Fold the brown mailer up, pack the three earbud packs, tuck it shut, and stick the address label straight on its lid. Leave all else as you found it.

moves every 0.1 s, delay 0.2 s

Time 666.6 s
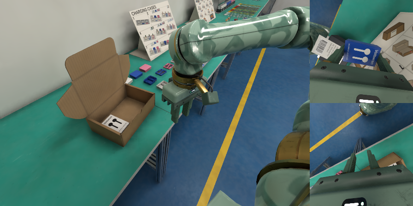C544 R512584320500600501421501438034e585524327 L385581218488597480404493527089e377534160

L548499540502493495500
L544499539502494494500
L529500524502496496500
L512500508
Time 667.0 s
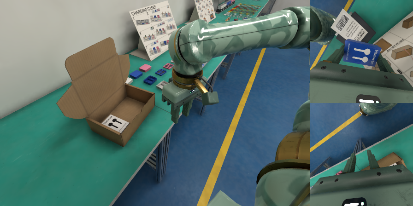C544 R512584320500600501421501438034e585524327 L404581235494598482401497517089e373529183

L503500500
hold
hold
hold
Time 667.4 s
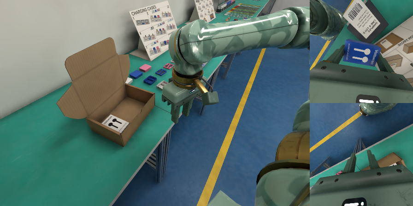C544 R512584320500600501421501438034e585524327 L409581239497599483401499514089e373528186

hold
L501500500
hold
hold
hold
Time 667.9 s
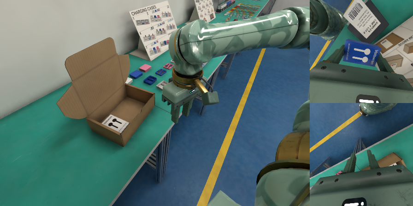C544 R512584320500600501421500438034e585524327 L409582239497599483401500514089e373528186

B500499500
B503492500
B507480500
B512466500
B516454500
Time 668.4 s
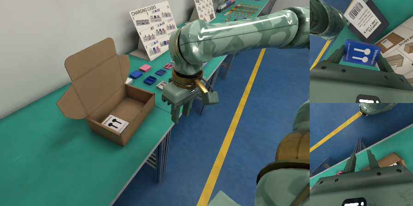C543 R512584320500600501421501438034e585524327 L409582239497599483401500514089e373528187

B519447500
B520445501
B519447501
B517453500
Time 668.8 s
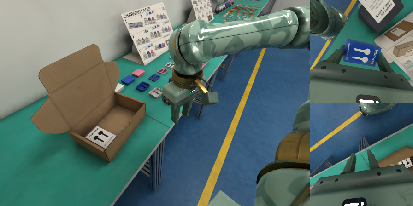C544 R512584320500600501421500438034e586524329 L409582239497599483401500514089e374528189

B513464500
B508478500
hold
hold
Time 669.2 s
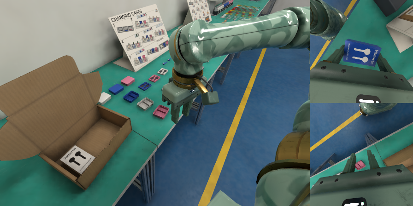C544 R512584320500600500421500438034e585524327 L409581239497598483401499514089e373528186

L509502518500506500500 B500500500
L520503540499513500500
L524503551498515501500
L523503549499514500500
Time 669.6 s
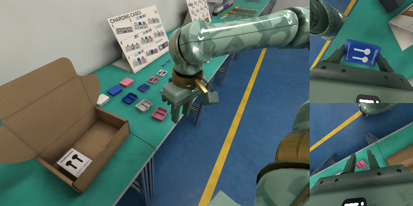C543 R512584320500600501421501438034e585524328 L412582245496598483402500520089e374528199

L522503548500514500500
L523503549501513500500e522509552
L525504549501510500500
L526506548501507500500
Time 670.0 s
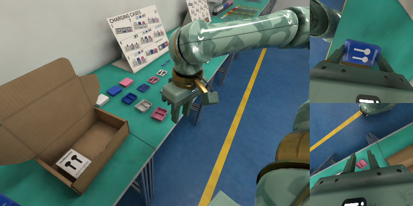C544 R512584320500600501421501438034e585524327 L420584263493598481407500538089e379528217

L525507548502504499500
L524508548
L522506551503500499500
L518505548503499500500
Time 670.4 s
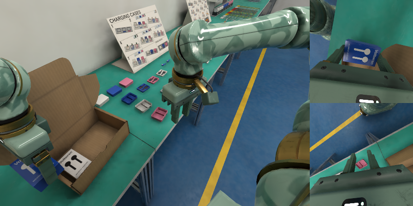C544 R512584320500600501421501438034e585524327 L431587286491598483412501548089e394532240

L511502530
L504500510
hold
hold
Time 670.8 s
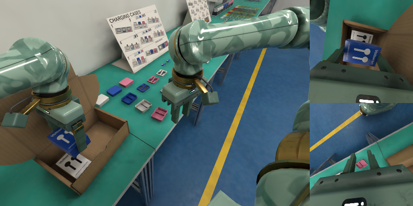C544 R512584320500600501421500438034e584524326 L438589302492598484412500547089e403534249

hold
hold
L507511511500499500500e512514509
L514524522e523524516
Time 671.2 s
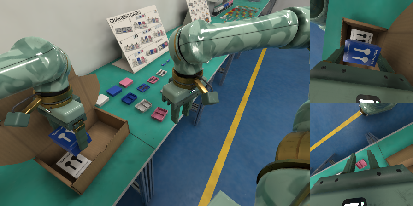C544 R512584320500600501421500438034e585524327 L438589302492599485412500547089e403534249

L513535520
L508540512
L503543504
L500542500
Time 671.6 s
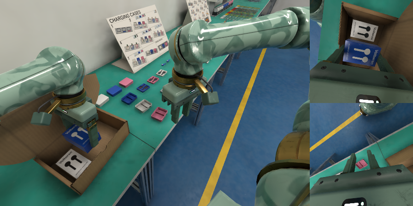C544 R512584320500600500421500438034e584524326 L442600309492598484411500546089e412545254

L497528494
L495511488500500500511
L495502490
hold
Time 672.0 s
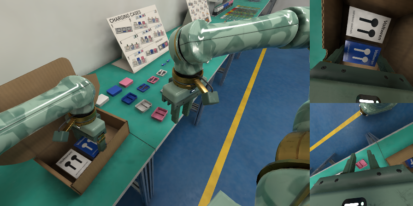C544 R512584320500600500421500438034e585524326 L442614308492599485411500546091e410553252

hold
hold
L500499499
hold
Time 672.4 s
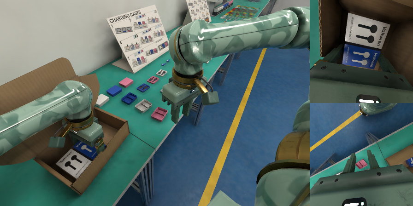C544 R512584320500600501421500438034e585524327 L441614307492598485411500546100e410553252

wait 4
L500499499
hold
hold
hold
L500483501
L501465502
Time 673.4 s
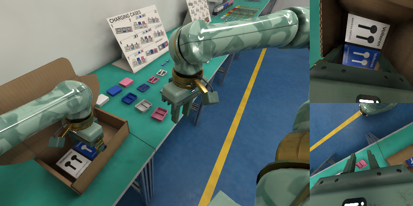C544 R512584320500600501421500438034e585524327 L441614306492598485411500546100e409553252

L501453501
L501452496500500500510
L500464476501499497500
L498478455503499494500
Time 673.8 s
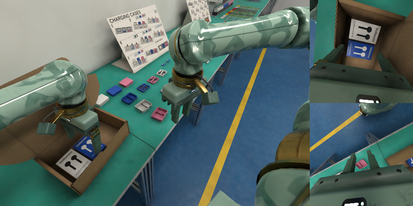C544 R512584320500600501421500438034e585524327 L441597306492599485411500546110e408541252

L494487444503499493500
L491490443502499493500e458499458
L487492443501498494500e461502453
L483493444501498494500e464503449
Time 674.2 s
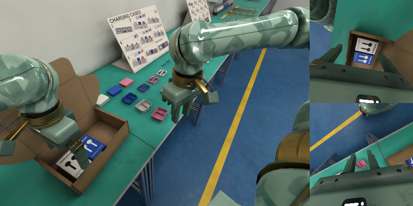C544 R512584320500600500421500438034e585524327 L439589286501599490411505545110e390537237

L480494444501499494500
L477497445501499495500
L474497447501499495500
L473498448500499496500
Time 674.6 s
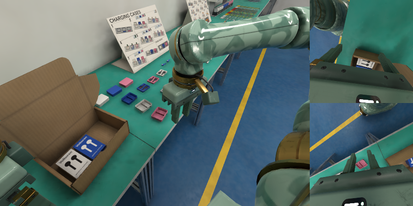C544 R512584320500600500421500438034e585524326 L430587262508599493411511544110e377538213

L470499448500499496500
L469500449500499496500
L467501450500500497500
L466502450500500497500
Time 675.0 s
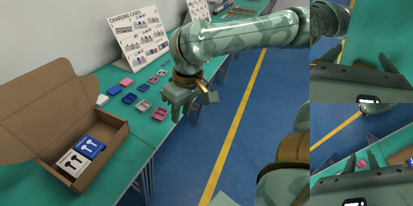C544 R512584320500600500421500438034e585524327 L418586241515599495411515542110e372540182

L465502452500499497500
L464502452
L463502452499499499500
L463503453499500499500
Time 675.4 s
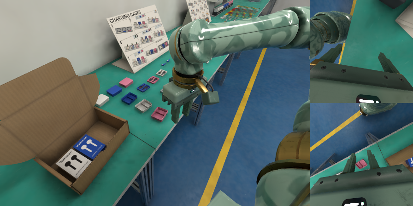C544 R512584320500600500421500438034e585524327 L403587221518598497411518542110e380540152

L462503453499500499500
L461503452
L462502452
L462501451
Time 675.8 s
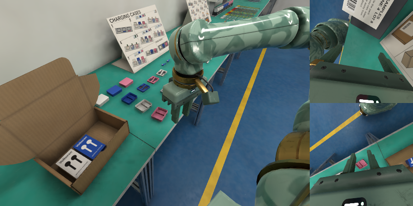C544 R512584320500600500421500438034e585524327 L388588201520598497411520542110e393538132

L463500450498499501500e522499481
L464500450497499502500e518502485
L466500450496500504500e516501488
L466500447496501505500e515501489
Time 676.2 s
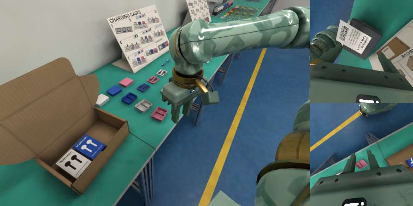C544 R512584320500600501421500438034e585524327 L374588184520598496411520541110e401537125

L466501447495501506500e514504490
L466502447495500507500e510506493
L466504447495500507500e508508495
L465505447495501507500e505511497
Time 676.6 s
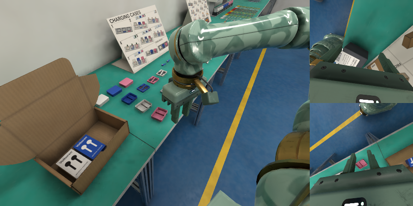C544 R512584320500600501421500438034e585524327 L358588160512599490410515540110e409539120

L465507448495501507500e500512500
L465508448495500507500e497514502
L465509449495500507500e495515504
L464510450495501506500
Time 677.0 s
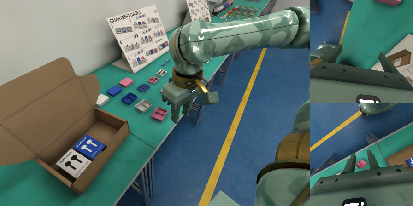C544 R512584320500600501421500438034e585524327 L344591138503599485409509540110e409544120

L464510451496501506500
L464510451496501507500
L463511451496501507500
L465511455496501506500
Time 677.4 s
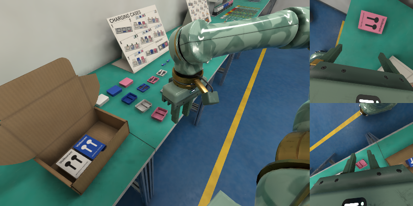C544 R512584320500600501421500438034e585524327 L328595117495598481409503541110e404547124

L478506470496500504500
hold
hold
hold
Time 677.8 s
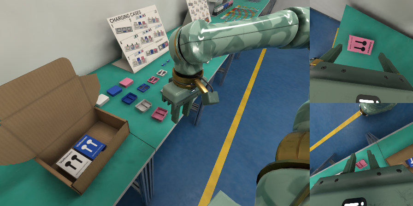C544 R512584320500600501421500438034e585524327 L319598105490597478409500541110e396545130

L499516497
Re500499500 L498532495e496507505
L499538494
L499535495
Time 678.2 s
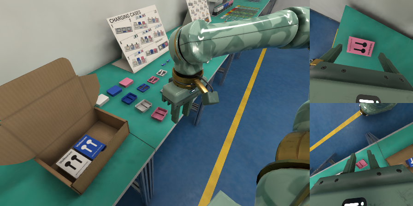C544 R512584320500600501421500438034e585524327 L319603104490597477409500541110e396546130

L500521497
L500507499
hold
hold
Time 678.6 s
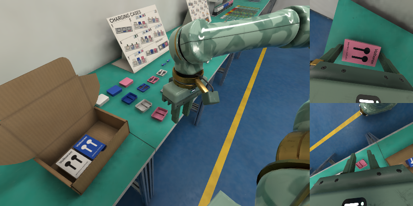C544 R512584320500600501421500438034e585524326 L319615103490597476409500541110e394548133

L500500500500501500476
hold
L500499500500500500500
hold
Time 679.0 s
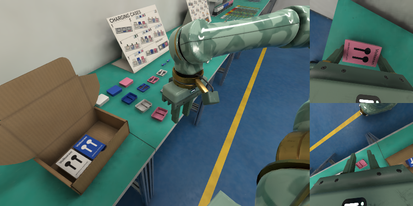C544 R512584320500600501421500438034e585524327 L319615103489597477409500541089e393548133

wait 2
L501484501
L502467502
L503458502
L503458504
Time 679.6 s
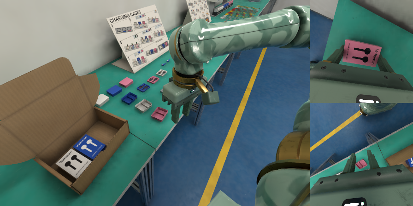C544 R512584320500600501421501438034e585524327 L319610103489597477409500541089e395547131

L507459510
L512461515e512502488
L510474510
hold
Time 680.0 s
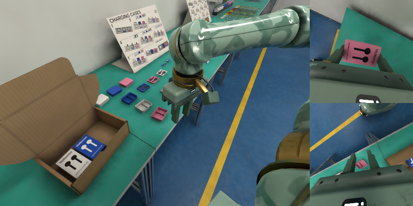C544 R512584320500600501421501438034e585524327 L321593106489597476409500541089e400546127

hold
L500500501
hold
L501499500
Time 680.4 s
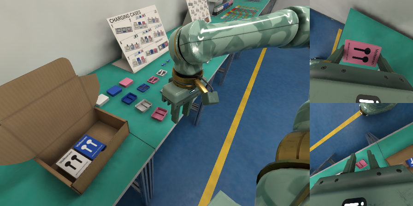C544 R512584320500600501421501438034e585524327 L322589108490597476409500541089e400546127

B500499501
B502493505
B505482514
B509469524
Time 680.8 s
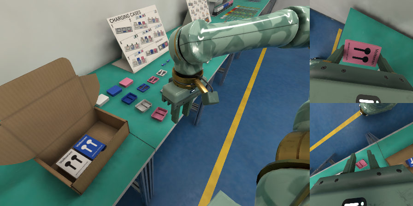C544 R512584320500600501421501438034e585524328 L323589109490597477409500541089e401546127

B513457533
B516449540
B518443545
B519440547
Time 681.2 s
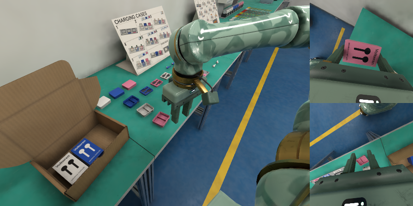C544 R512584320500600501421501438034e585524327 L323589109490597477409500541089e400546127

B518441546
B517444544
B516450539
B512461531
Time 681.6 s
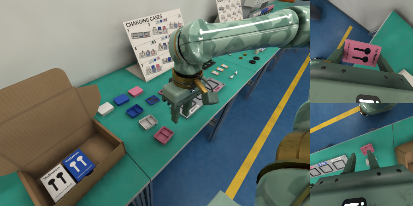C544 R512584320500600501421500438034e584524326 L322588108489597476409500541089e400546126

B508472522
B504484513
hold
hold
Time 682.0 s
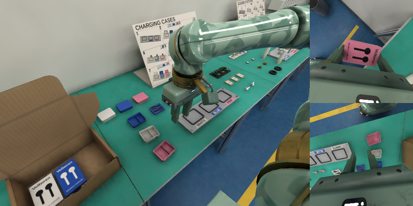C544 R512584320500600500421500438034e584524327 L322588108489597476409500541089e400546126

hold
hold
hold
L514496520501500499500
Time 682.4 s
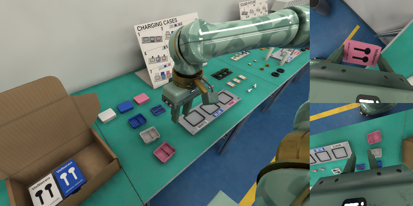C544 R512584320500600501421501438034e585524327 L323589108490597477409500541089e400546127

L527494540502499498500
L534493549502499497500
L534494551503500496500e514497490
L532496551503500496500e510494493
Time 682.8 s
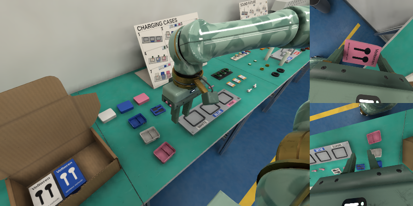C544 R512584320500600501421501438034e585524327 L330587120490597477409500541089e407546122

L532497551503500497500e507491495
L532498551502500497500e504490497
L531499552502501497500e498490501
L530500552503501497500e496490502
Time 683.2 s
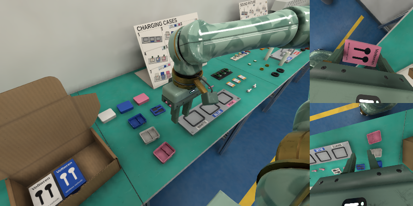C544 R512584320500600501421501438034e585524327 L343586141494598480409503541089e410543119

L531501552503501497500e492491505
L531501552502502498500e488493508
L531501552501503499500e485493510
L532500552501503499500e481493514
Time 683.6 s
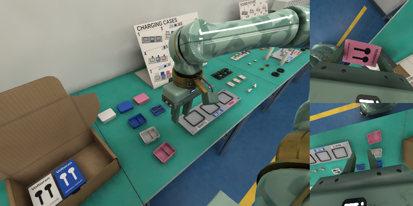C544 R512584320500600501421501438034e585524327 L356586163497599483410504543089e407539121

L533499550501503499500e478496517
L533498550501504500500e475499521
L533497550501504500500e472499526
L535497550501504500500e468502534
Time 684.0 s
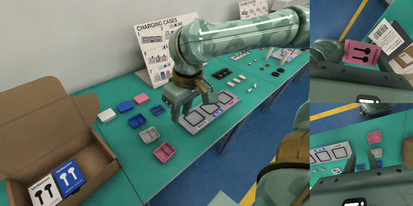C544 R512584320500600501421501438034e585524327 L369586185496599484412504547089e398538128

L535497549500504500500e467505540
L535497548500504501500e466506548
L535497549500504501500e467507555
L534497549500504501500
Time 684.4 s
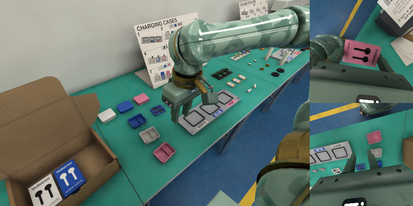C544 R512584320500600501421501438034e585524327 L382585203495599484414504551089e387539140

L535498549500504501500
L535499549500505501500
L534499549500505501500e490491570
L533500549500505501500
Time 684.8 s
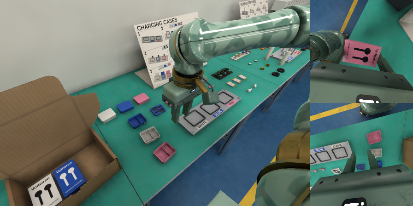C544 R512584320500600501421501438034e585524326 L398584226492598484418502557089e373540174

L533501549500505502500
L533502550499505502500
L533503551499505502500
L531505550500505502500e522503562
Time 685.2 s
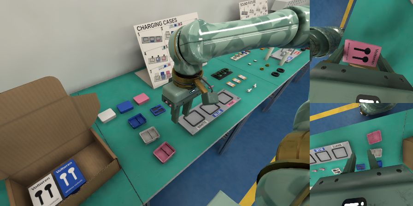C544 R512584320500600501421501438034e585524327 L412585247488598483422501563089e374536204

L530506550500505502500e527507558
L530507551500505502500e531507554
L528507548500505502500e532506547
L517506530
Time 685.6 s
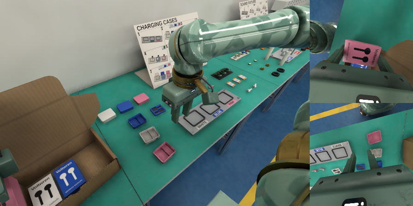C544 R512584320500600501421501438034e585524326 L425587269484597481427501568089e385537230

L506502511
hold
hold
L511503512
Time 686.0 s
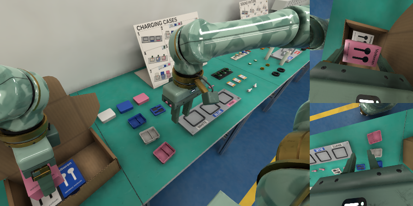C544 R512584320500600501421500438034e585524326 L431589279482597482429500571089e390538237

L521507523
L527508528
L527509527500501500500e529511525
L525514525e529516522
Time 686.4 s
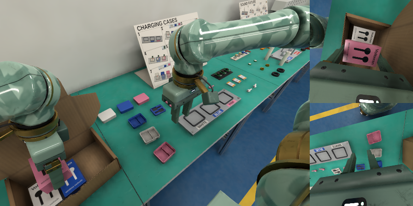C544 R512584320500600501421500438034e585524326 L436591285482597481429500571089e398539244

L521520522e525520517
L514528514e518526510
L507534507e511531503
L503538502e507533498
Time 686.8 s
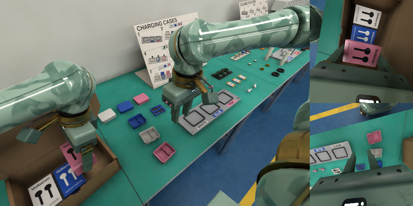C544 R512584320500600501421501438034e585524327 L445596295482596481430501571089e406545251

L500536499e505531496
L496524495
L493510493
L494502494
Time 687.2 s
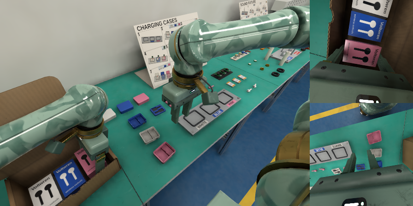C544 R512584320500600501421500438034e585524326 L447613296482596481430501571089e410560250

L498500497500500500511
hold
hold
hold
